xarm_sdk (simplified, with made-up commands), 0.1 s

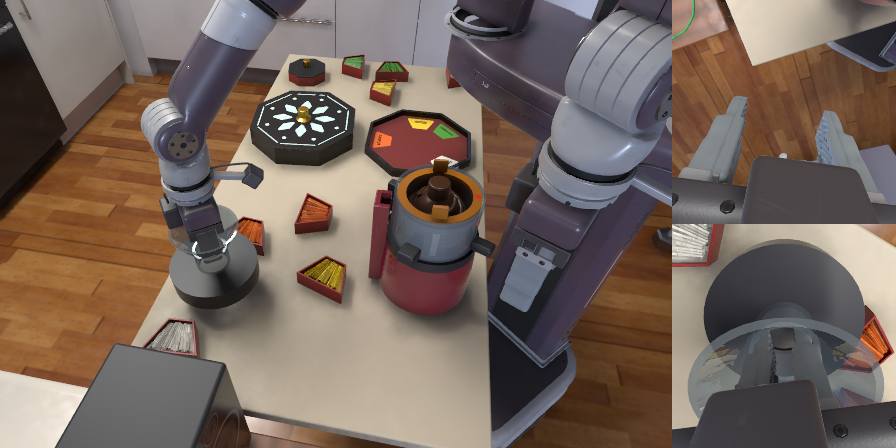R 587 -217 108, 0 0 -100, -18 -98 0, 18. L 375 172 292, 0 0 -100, -97 -26 0, 58. Base. Camera 709 297 678, -40 -56 -72, -81 58 0
right.set_servo_cartesian([587.2, -216.9, 108.2, -179.9, 0.1, -10.3])
right.set_gripper_position(162)
left.set_servo_cartesian([374.6, 172.1, 292.2, -179.8, -0.1, -75.0])
left.set_gripper_position(526)
base.move(0.0, 0.0, 0.0)

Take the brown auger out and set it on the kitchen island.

right.set_servo_cartesian([566.8, -208.3, 148.1, -180.0, 0.7, -2.8])
right.set_gripper_position(199)
left.set_servo_cartesian([374.4, 172.2, 292.1, -179.8, -0.2, -75.0])
base.move(0.0, 0.1, 0.0)
